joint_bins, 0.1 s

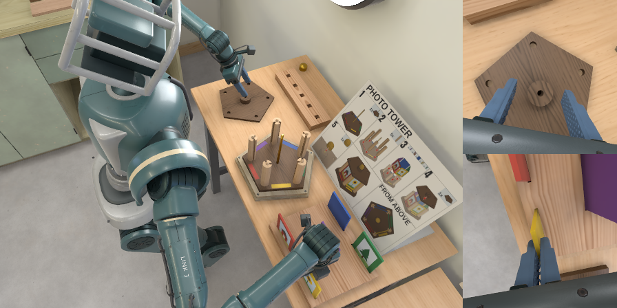R joints -42 72 45 119 -102 96 -75, 305 -466 105, 4 0 -100, 100 1 4, 4. L joints 88 68 -106 127 -118 53 35, 424 211 78, 39 -25 -89, -55 -84 -1, 59. Torso joints 371. Base. Camera 24 -649 1052, 20 52 -83, 93 -38 -1

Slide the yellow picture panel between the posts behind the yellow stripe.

130 129 132 129 131 133 128 1 128 128 128 128 128 128 128 137 128 128 128 128
